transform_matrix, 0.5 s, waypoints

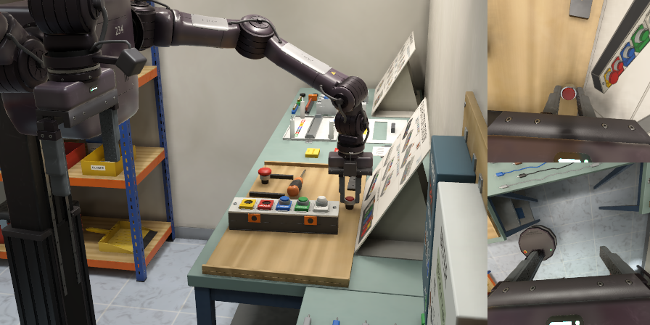R 381 -483 428, 0 0 -100, 0 -100 0, 110. L 577 366 39, 0 0 -100, 99 15 0, 27. Base. Camera 831 -1121 711, -32 88 -35, 94 33 -4
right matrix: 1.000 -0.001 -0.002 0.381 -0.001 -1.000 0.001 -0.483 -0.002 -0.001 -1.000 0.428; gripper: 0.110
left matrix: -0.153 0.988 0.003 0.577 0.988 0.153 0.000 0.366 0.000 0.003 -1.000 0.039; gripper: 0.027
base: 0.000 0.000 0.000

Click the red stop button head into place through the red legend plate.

left matrix: -0.152 0.988 0.004 0.564 0.988 0.152 0.000 0.356 0.000 0.004 -1.000 0.075; gripper: 0.000
